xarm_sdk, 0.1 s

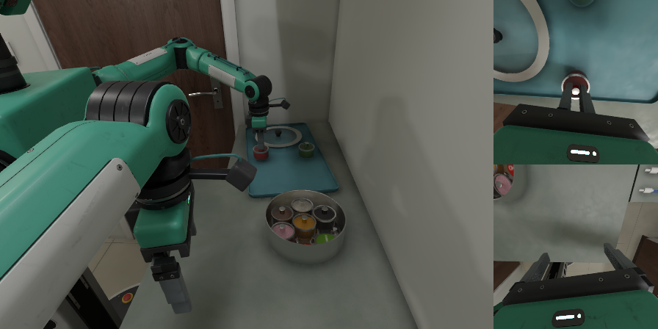R 376 -295 1077, 0 0 -100, 0 -100 0, 110. L 571 308 914, 0 1 -100, -20 -98 -1, 15. Base. Camera 455 -540 1376, 6 84 -54, 99 -12 -8
right.set_servo_cartesian([376.0, -295.1, 1077.2, 180.0, 0.2, 0.0])
right.set_gripper_position(850)
left.set_servo_cartesian([571.5, 307.6, 914.1, -179.6, -0.1, -11.3])
left.set_gripper_position(113)
base.move(0.0, 0.0, 0.0)

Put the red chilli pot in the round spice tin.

right.set_servo_cartesian([375.5, -294.8, 1077.4, 180.0, 0.2, 0.0])
left.set_servo_cartesian([573.4, 281.1, 938.3, -179.6, -0.1, -11.3])
left.set_gripper_position(0)
base.move(-0.1, 0.2, 0.0)
